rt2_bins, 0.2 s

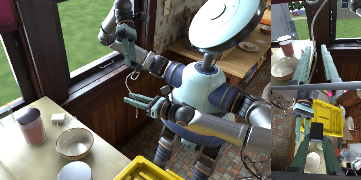R 346 -161 366, 45 60 -66, 82 1 57, 29. L 373 -143 233, 12 -98 -12, -99 -12 0, 24. Camera 877 298 792, -61 -50 -61, -65 76 3

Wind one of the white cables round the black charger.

0 128 128 128 128 128 128 255 128 128 128 128 128 128 233
